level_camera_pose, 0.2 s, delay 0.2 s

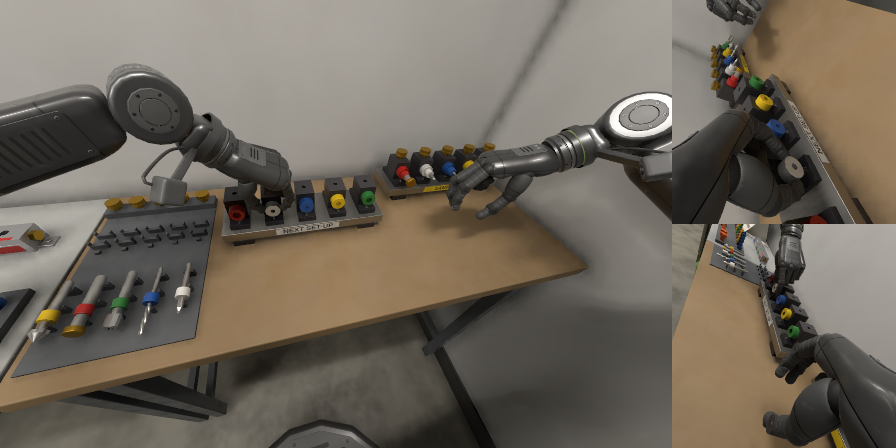R 272 267 317, -27 96 -7, -94 -25 22, 40, tips 15 19 125, 23 74 125, 6 75 125, -10 40 66, -21 39 60. L -102 291 321, -6 96 26, -98 0 -21, 14, tips 18 -27 124, 16 -67 125, 6 -45 63, -10 -43 56, -22 -42 51. Base. Head -15 31. Camera 363, 5 72 69, 100 -7 0
R568567329473596493406475522040t500500500i500500500m500500500r500500500l500500500 L475573330494596526402500479014t500500500i500500500m500500500r500500500l500500500 B500500500 E500500

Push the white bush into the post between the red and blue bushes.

Rr501500500 L474573330494596526402500479023t497507500i500494500m500501507r500502504l500501504
